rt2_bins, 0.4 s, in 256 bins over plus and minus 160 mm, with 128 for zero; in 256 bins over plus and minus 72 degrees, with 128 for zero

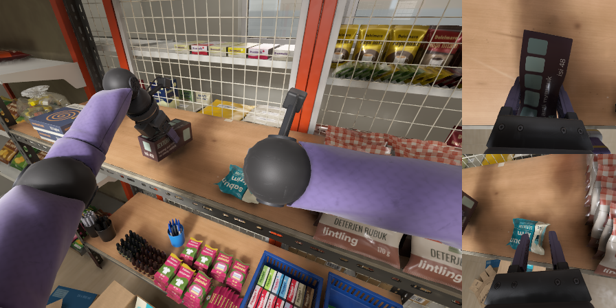R 436 107 102, 79 23 -56, 20 -97 -11, 30. L 506 403 59, 50 -3 -87, -6 -100 0, 47. Camera 136 41 323, 76 35 -55, 42 -91 0

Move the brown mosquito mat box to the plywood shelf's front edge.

0 128 128 128 128 128 128 143 127 126 133 128 128 128 82
